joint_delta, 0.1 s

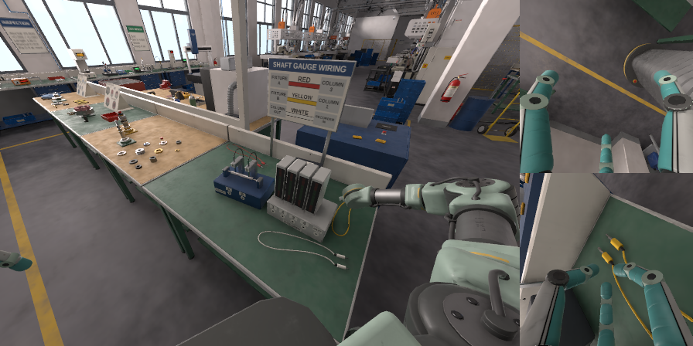R joints 71 77 -108 90 41 -66 -50, 464 -688 66, 40 -65 -64, -34 54 -76, 26, tips 0 -21 146, 18 11 146, -18 11 146. L joints 125 65 -103 112 -115 127 -88, 399 354 358, 0 0 -100, 0 -100 0, 142, tips 0 82 147, 71 -41 147, -71 -41 147. Torso joints 455. Base. Head -24 37. Camera 104 -37 656, 73 -33 -60, -41 -91 0

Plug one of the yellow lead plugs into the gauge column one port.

R498486500466506518489501t500500500i500500500m500500500 B500500500
